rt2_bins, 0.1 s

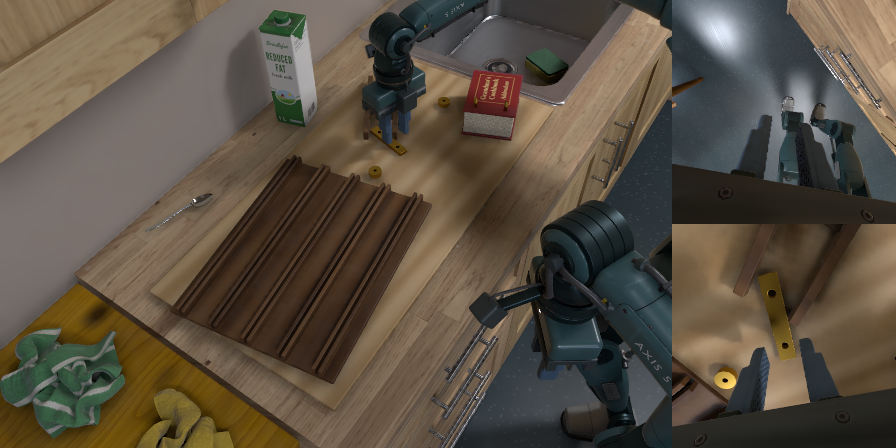R 539 -313 55, -1 0 -100, -80 -60 1, 30. L 400 250 205, 1 0 -100, -1 -100 0, 24. Base. Camera 580 609 878, 7 -65 -76, -100 0 -8

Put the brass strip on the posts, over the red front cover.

0 128 128 124 128 128 128 184 128 128 128 128 128 128 198 128 128 128
